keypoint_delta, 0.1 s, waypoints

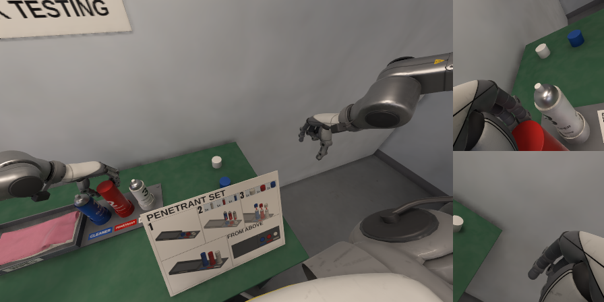R 270 363 395, 0 100 0, -26 0 97, 48, tips 11 7 134, 16 95 136, 7 47 80, -11 43 71. L -434 511 333, 0 100 1, -63 1 -78, 43, tips 14 -21 134, 25 -81 135, 6 -79 135, -11 -75 132. Base. Head -22 44. Camera 685, 0 70 72, 100 0 0

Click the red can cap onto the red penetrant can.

R499500499497500507500499499t500501500r500500500 L499496500509499508490500485t503468491i498520496m500509498r500500500 B500499500 E504499
